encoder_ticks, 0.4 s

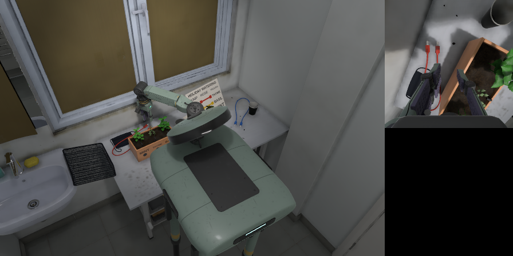R joints 40 106 -90 78 -79 95 -82, 826 -24 166, 4 -9 -100, -87 -49 1, 34. Torso joints 599. Base. Camera -513 382 1404, 63 -34 -70, -48 -88 0
2506,3260,1023,2932,1145,3124,1115,34,599,0,0,2048

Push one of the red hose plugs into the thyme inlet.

2423,3181,954,2781,1082,3061,1088,34,599,0,0,2048
